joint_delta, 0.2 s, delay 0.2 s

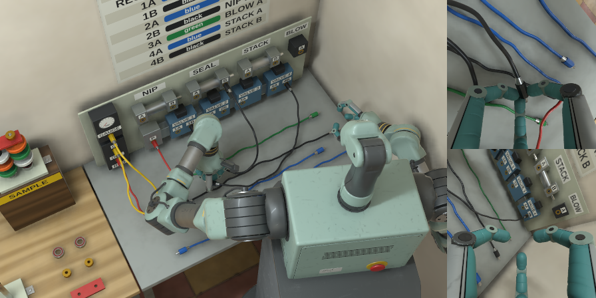R joints 1 23 -10 121 62 -62 62, 494 -134 190, 70 57 -43, 71 -59 38, 42, tips 0 -29 132, 25 15 132, -25 14 133. L joints 25 34 -36 97 102 -140 83, 388 277 45, -22 2 -97, -97 11 23, 10, tips 0 18 132, 8 -8 130, -6 -7 130. Torso joints 510. Base. Camera -505 324 1761, 51 -5 -86, -11 -99 -1

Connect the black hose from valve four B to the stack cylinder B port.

Rt500500500i500500500m499500500 L503502497500506499504490t500491496i495506495m506506496 B500500500
